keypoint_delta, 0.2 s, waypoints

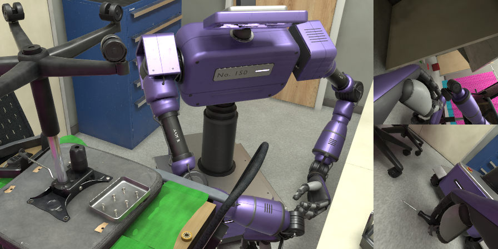R 358 1521 1315, 6 100 1, -78 4 62, 26, tips 27 58 217, 37 110 219, 7 110 219, -22 105 212, -48 108 191. L 560 1280 1448, -83 -20 -52, -44 -34 83, 16, tips 26 -61 217, 37 -103 219, 7 -103 219, -22 -104 213, -49 -108 191. Camera 1605, 1 52 86, 100 -2 0

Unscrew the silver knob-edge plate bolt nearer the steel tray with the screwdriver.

R505498501489500511512499493t502526491i499483495m500491497l500500500 L500500500t500500500m500500500r500500500l500500500
